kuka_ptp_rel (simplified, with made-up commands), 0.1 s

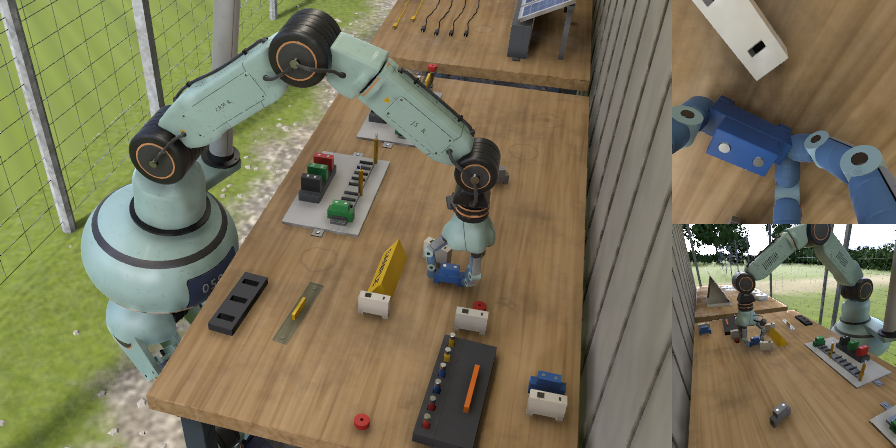R joints -18 35 82 -4 53 2, 528 182 23, 1 0 -100, 95 32 1, 35, tips 0 -60 146, 6 6 145, -5 6 145. Torso joints 228. Base. Camera 926 -810 935, -46 65 -60, 82 57 0

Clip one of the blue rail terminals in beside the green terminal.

PTP_REL {A1 -0.03, A2 -0.41, A3 -0.15, A4 0.02, A5 0.56, A6 -0.02}
GRIP(20.1)
